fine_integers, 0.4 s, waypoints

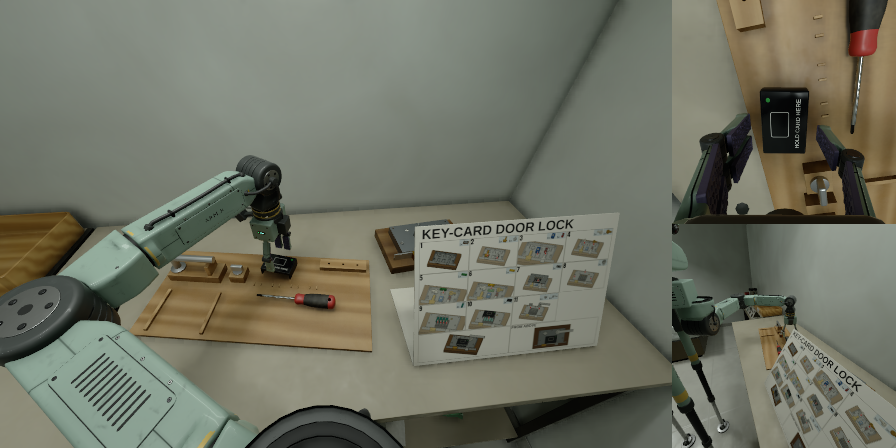R 721 100 828, 0 0 -100, -94 34 0, 71. Base. Camera 239 -9 1354, 74 -8 -66, -10 -99 0
72134,10032,82822,-18017,25677,-26,7074,0,0,0

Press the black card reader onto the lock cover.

72157,10040,80578,-18076,25643,-26,7075,-4,18,0
